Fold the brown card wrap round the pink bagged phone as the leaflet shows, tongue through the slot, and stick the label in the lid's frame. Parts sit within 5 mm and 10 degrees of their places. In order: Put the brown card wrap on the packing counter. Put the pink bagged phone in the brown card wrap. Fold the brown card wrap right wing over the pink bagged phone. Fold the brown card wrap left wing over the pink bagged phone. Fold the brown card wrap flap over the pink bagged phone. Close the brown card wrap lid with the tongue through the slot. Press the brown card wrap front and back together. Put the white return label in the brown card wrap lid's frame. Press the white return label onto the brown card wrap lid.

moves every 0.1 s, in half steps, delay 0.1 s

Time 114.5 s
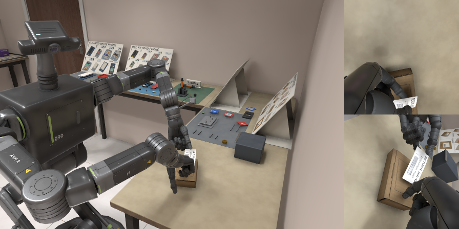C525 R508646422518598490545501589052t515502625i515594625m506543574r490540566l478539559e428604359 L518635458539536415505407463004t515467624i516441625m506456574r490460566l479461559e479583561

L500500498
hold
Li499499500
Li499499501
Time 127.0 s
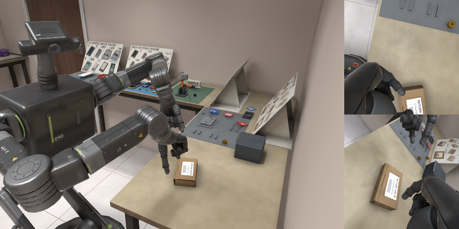C525 R501624419517598489540504591051t515502625i515592625m506543574r490540566l478539559e425591355 L510618471544562435508425434015t515474624i516433626m506456574r490460566l479461559e479573559

hold
hold
hold
hold
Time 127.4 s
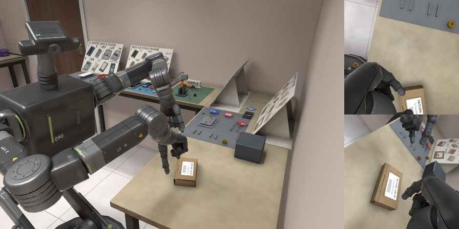C525 R501624419517598489540504591051t515502625i515592625m506543574r490540566l478539559e425591355 L510618471544562435508425434015t515474624i516433626m506456574r490460566l479461559e479573559

done
